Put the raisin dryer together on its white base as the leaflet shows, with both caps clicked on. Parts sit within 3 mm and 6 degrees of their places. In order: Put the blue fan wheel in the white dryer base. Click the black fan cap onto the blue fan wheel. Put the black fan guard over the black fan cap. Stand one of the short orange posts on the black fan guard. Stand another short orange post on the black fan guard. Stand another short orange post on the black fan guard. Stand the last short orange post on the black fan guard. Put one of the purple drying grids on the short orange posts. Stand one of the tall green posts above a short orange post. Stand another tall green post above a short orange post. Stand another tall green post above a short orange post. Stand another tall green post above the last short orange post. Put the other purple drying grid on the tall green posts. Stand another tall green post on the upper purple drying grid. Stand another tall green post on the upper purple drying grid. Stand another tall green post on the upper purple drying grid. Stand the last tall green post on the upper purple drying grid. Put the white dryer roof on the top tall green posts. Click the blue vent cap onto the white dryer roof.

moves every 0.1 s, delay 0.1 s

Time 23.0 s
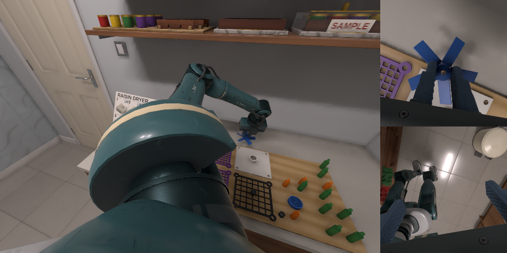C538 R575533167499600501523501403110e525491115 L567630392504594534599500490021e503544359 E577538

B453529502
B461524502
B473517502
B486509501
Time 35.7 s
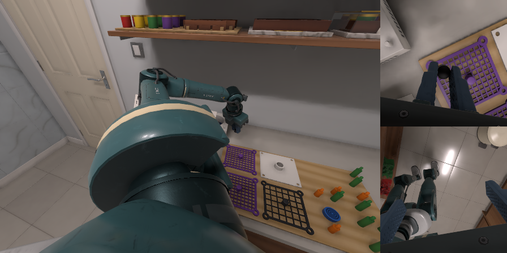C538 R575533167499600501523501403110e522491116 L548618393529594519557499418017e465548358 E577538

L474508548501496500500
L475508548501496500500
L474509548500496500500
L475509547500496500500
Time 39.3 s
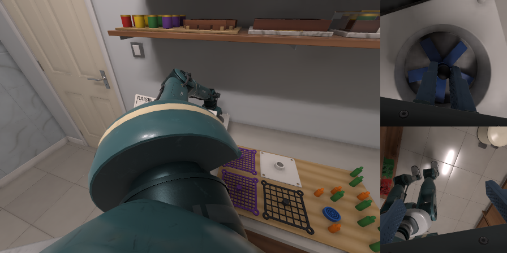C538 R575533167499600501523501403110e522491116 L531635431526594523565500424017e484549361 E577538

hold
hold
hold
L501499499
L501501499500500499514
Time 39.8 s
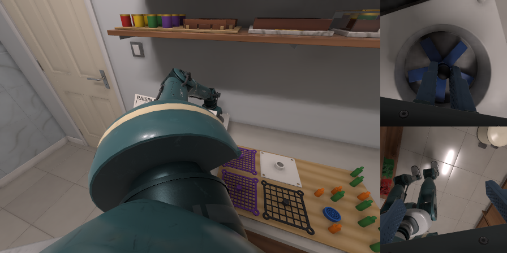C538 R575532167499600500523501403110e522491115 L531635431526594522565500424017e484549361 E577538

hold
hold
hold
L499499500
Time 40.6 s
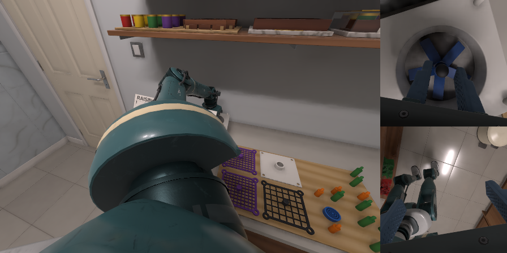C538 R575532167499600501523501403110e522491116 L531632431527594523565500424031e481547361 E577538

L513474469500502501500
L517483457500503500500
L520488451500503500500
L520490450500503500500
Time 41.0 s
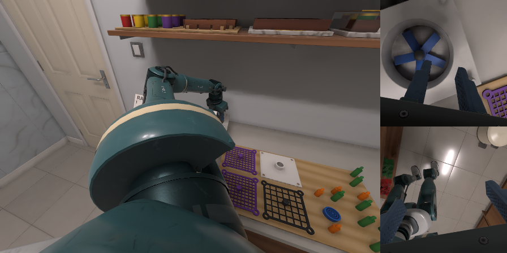C538 R575532167499600501523501403110e522491116 L537621416527594522563500422034e467546358 E577538

L521491450499503500500
L520492450499503500500
L521494449499503500500
L521496449499503500500
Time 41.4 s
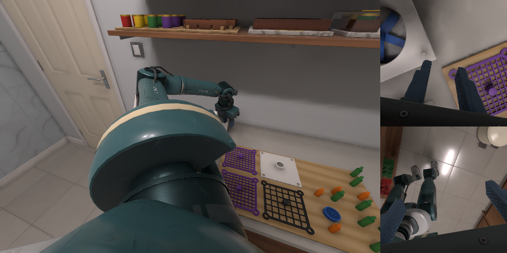C538 R575532167499600501523501403110e522491116 L546616396528594521560500420034e464546357 E577538

L521498449500504500500
L520500450500503501500
L521502449499503500500
L521505450499503500500
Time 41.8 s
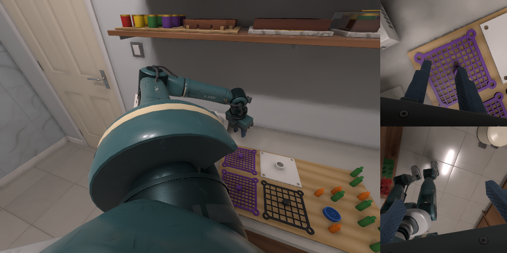C538 R575532167499600501523501403110e522491116 L555616375529594520556500417034e468545359 E577538

L521507450500503500500
L520509451500503500500
L520512451499503500500e535499505
L520515451499503501500e541498504
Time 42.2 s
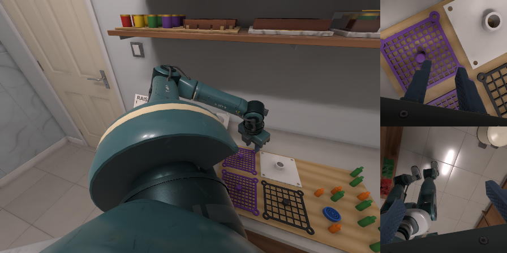C538 R575532167499600501523501403110e522491116 L563618357530594519553500415034e476545360 E577538

L520515452500503500500
L519517453500503500500
L519518453500503500500
L520518452500503500500
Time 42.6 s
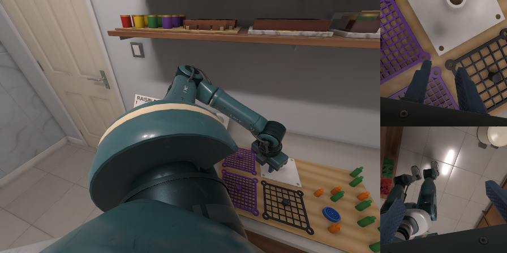C538 R575533167499600501523501403110e522491116 L573626334530594517549500413034e499547360 E577538

L519516454500503500500e548506488
L517515459
L513511469500502500500
L509508478499502500500
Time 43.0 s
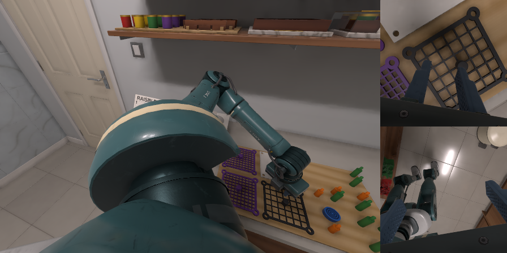C538 R575533167499600501523501403110e522491116 L580633316530594516546501411034e517550355 E577538

L505504489
hold
hold
hold
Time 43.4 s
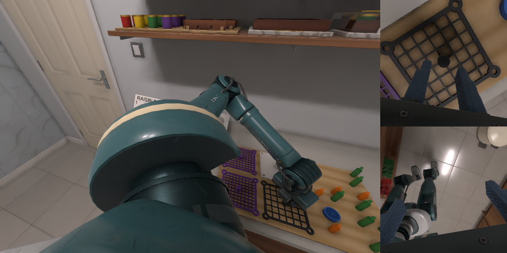C538 R575533167499600501523501403110e522491116 L582634312531594515545500411034e520551354 E577538

hold
hold
L499500500
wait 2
L500500501
hold
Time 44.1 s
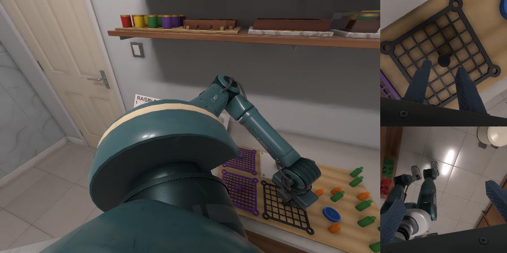C538 R575533167499600501523501403110e522491116 L582634312531594515545500411034e519551354 E577538

L501501501
L503506501
L506513502
L507517503
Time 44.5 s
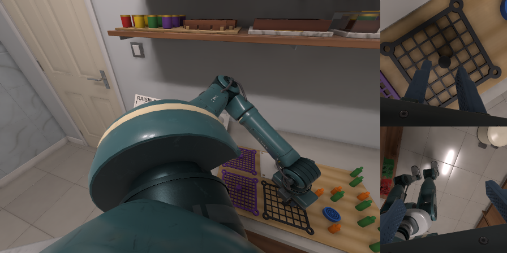C538 R575533167499600501523501403110e522491116 L583636312531594515545500411034e520552353 E577538

L506517503
L503516501
L501513501
L500507500
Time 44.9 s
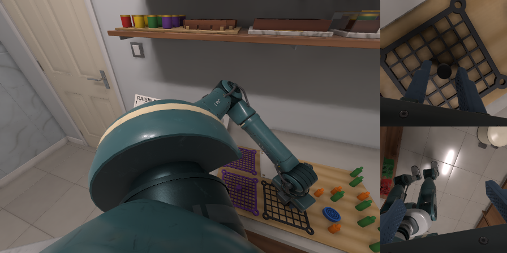C538 R575533167499600501523501403110e522491116 L585642313531594515545500411034e522555352 E577538

hold
hold
L500500500500500500466
L500500500
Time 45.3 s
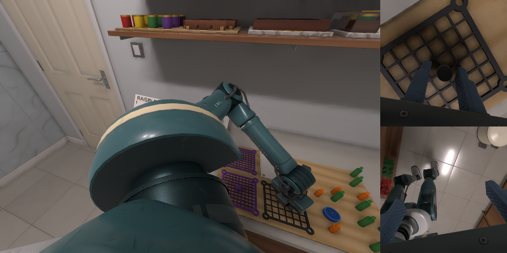C538 R575533167499600501523501403110e522491116 L585644313531594515545500410031e522556352 E577538

hold
hold
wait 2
L500498500
L500489500
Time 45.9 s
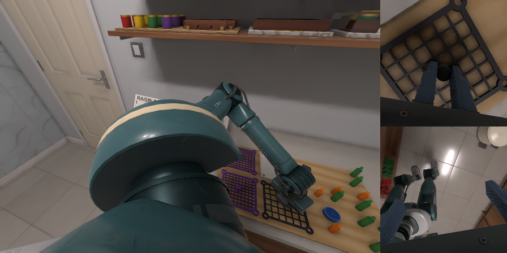C538 R575533167499600501523501403110e522491116 L585644313531594515545500410018e522556352 E577538

L499479503e495488504
L493474515e482482511
L485474530
L479476541
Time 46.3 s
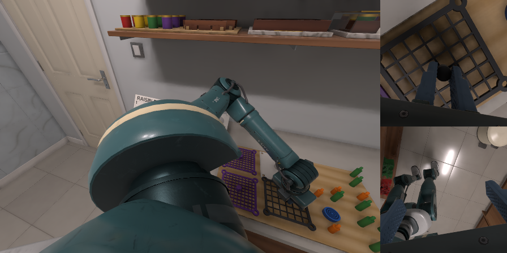C538 R575533167499600501523501403110e522491116 L583636318531594515545500410018e514550356 E577538

L477478546
L476479548
L476480548
L477480549
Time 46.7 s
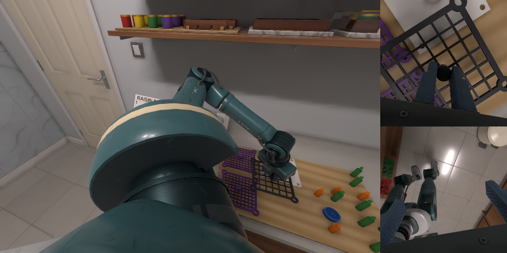C538 R575533167499600501523501403110e522491116 L573626336531594515545500410018e492546361 E577538

L476481549
L476483550
L476486550
L475488550
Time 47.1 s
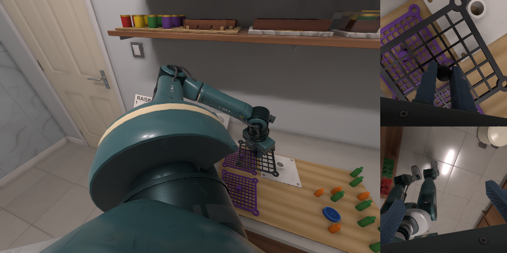C538 R575533167499600501523501403110e522491116 L563619357531594515545500411018e473545360 E577538

L475490551
L475493552e475503492
L475496552e481505493
L475499552
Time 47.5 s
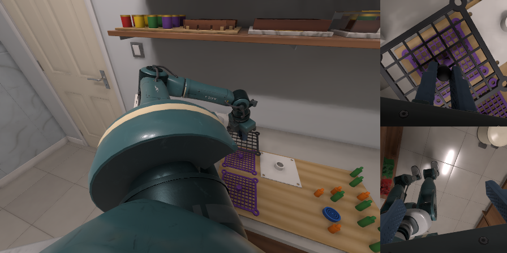C538 R575533167499600501523501403110e522491116 L552615378530594515545500411018e462546357 E577538

L475501552501499499500
L474504552
L474506551
L475508551
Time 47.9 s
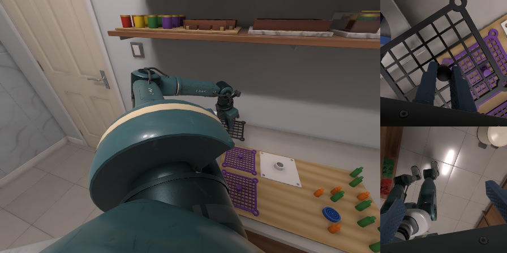C538 R575533167499600501523501403110e522491116 L541616399531594515546500411018e460547356 E577538

L475509551
L476508549
L478507545
L482506536
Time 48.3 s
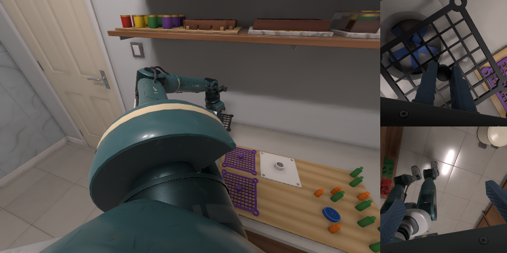C538 R575533167499600501523501403110e522491116 L531619417531594515545499411018e464546358 E577538

L488504525
L494501513
hold
hold
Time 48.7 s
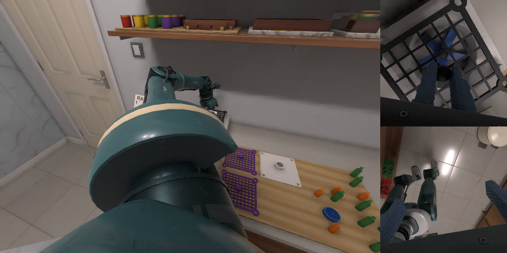C538 R575533167499600501523501403110e522491115 L526621429531594515545500411018e471546359 E577538

L500500500
hold
L501500501
L506500502
L511501504500499501500
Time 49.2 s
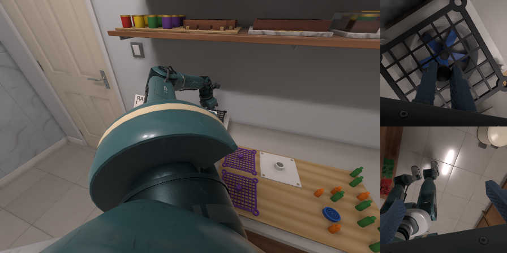C538 R575533167499600501523501403110e523491116 L526621429531594516545500411018e473546360 E577538

L513502505
L512502505500500501500
L507506503
L502510501
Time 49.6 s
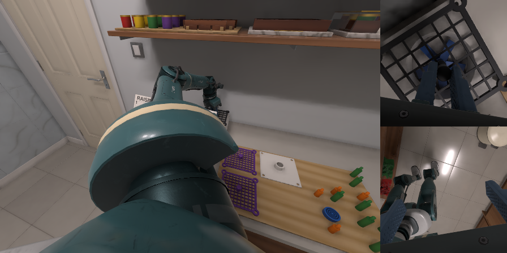C538 R575533167499600501523501403110e522491116 L531622431529594516546500411018e480546361 E577538

L499512501
L500512500
L501512500
L500510500
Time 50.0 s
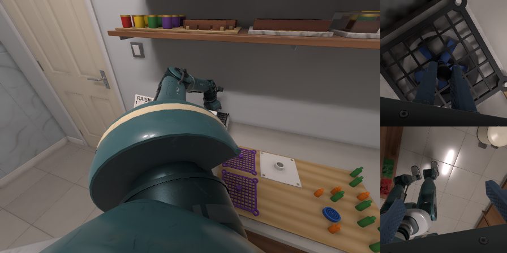C538 R575533167499600501523501403110e522491116 L531627431529594516546501411018e483548361 E577538

L500506500
hold
L500502500
hold
L500502500500500500515
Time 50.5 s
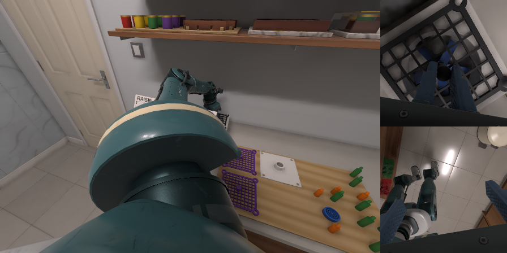C538 R575533167499600501523501403110e523491116 L531629431530594516546500411018e483548361 E577538

hold
hold
hold
L500498500
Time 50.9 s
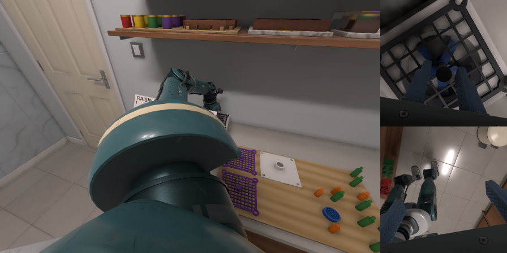C538 R575533167499600501523501403110e522491116 L531629431530594516546500411033e483548361 E577538

L500490500
L502481498
L510477486500499500500
L519480474500498499500
